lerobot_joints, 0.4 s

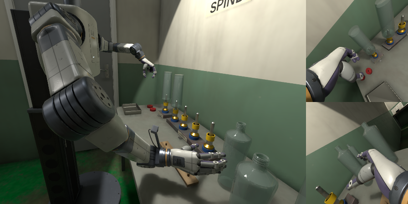R joints 38 51 -96 82 123 81 38, 575 -364 859, 95 30 -3, 30 -92 25, 96, tips 15 -13 123, 21 102 126, 4 107 126, -12 107 121, -28 102 104. L joints 84 89 -89 134 58 -62 52, 440 339 1033, 0 0 -100, -100 0 0, 44, tips 16 -17 124, 24 -76 125, 6 -77 125, -10 -40 66, -21 -39 59. Torso joints 749. Base. Camera 304 -748 1166, 15 94 -30, 99 -15 4
{"right_j1.pos": 38.2, "right_j2.pos": 51.1, "right_j3.pos": -96.2, "right_j4.pos": 82.4, "right_j5.pos": 122.8, "right_j6.pos": 80.6, "right_j7.pos": 37.6, "right_grip.pos": 100, "right_thumb_x.pos": 15.4, "right_thumb_y.pos": -12.6, "right_thumb_z.pos": 122.9, "right_index_x.pos": 20.9, "right_index_y.pos": 101.6, "right_index_z.pos": 125.5, "right_middle_x.pos": 3.7, "right_middle_y.pos": 106.5, "right_middle_z.pos": 125.7, "right_ring_x.pos": -12.1, "right_ring_y.pos": 106.6, "right_ring_z.pos": 121.2, "right_little_x.pos": -27.5, "right_little_y.pos": 101.6, "right_little_z.pos": 103.7, "left_j1.pos": 84.4, "left_j2.pos": 89.3, "left_j3.pos": -89.0, "left_j4.pos": 133.8, "left_j5.pos": 58.2, "left_j6.pos": -61.7, "left_j7.pos": 52.5, "left_grip.pos": 46, "left_thumb_x.pos": 15.5, "left_thumb_y.pos": -16.9, "left_thumb_z.pos": 124.2, "left_index_x.pos": 23.6, "left_index_y.pos": -76.2, "left_index_z.pos": 125.1, "left_middle_x.pos": 6.2, "left_middle_y.pos": -76.6, "left_middle_z.pos": 125.3, "left_ring_x.pos": -9.6, "left_ring_y.pos": -39.9, "left_ring_z.pos": 66.4, "left_little_x.pos": -21.4, "left_little_y.pos": -39.0, "left_little_z.pos": 59.4, "t1.pos": 748.9, "forward.pos": 0.0, "left.pos": 0.0, "turn_left.pos": 0.0}

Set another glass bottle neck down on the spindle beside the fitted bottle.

{"right_j1.pos": 39.0, "right_j2.pos": 52.5, "right_j3.pos": -92.8, "right_j4.pos": 78.8, "right_j5.pos": 127.3, "right_j6.pos": 69.6, "right_j7.pos": 50.2, "right_grip.pos": 100, "right_thumb_x.pos": 15.5, "right_thumb_y.pos": -13.1, "right_thumb_z.pos": 122.9, "right_index_x.pos": 21.1, "right_index_y.pos": 105.5, "right_index_z.pos": 124.2, "right_middle_x.pos": 4.2, "right_middle_y.pos": 107.5, "right_middle_z.pos": 125.6, "right_ring_x.pos": -12.1, "right_ring_y.pos": 106.3, "right_ring_z.pos": 121.1, "right_little_x.pos": -28.2, "right_little_y.pos": 104.6, "right_little_z.pos": 101.8, "left_j1.pos": 84.4, "left_j2.pos": 89.3, "left_j3.pos": -89.0, "left_j4.pos": 133.7, "left_j5.pos": 58.2, "left_j6.pos": -61.6, "left_j7.pos": 52.5, "left_grip.pos": 46, "left_thumb_x.pos": 15.4, "left_thumb_y.pos": -17.0, "left_thumb_z.pos": 124.2, "left_index_x.pos": 23.6, "left_index_y.pos": -76.0, "left_index_z.pos": 125.1, "left_middle_x.pos": 6.2, "left_middle_y.pos": -76.5, "left_middle_z.pos": 125.4, "left_ring_x.pos": -9.7, "left_ring_y.pos": -39.9, "left_ring_z.pos": 66.4, "left_little_x.pos": -21.2, "left_little_y.pos": -39.1, "left_little_z.pos": 59.5, "t1.pos": 749.1, "forward.pos": 0.0, "left.pos": 0.0, "turn_left.pos": 0.0}
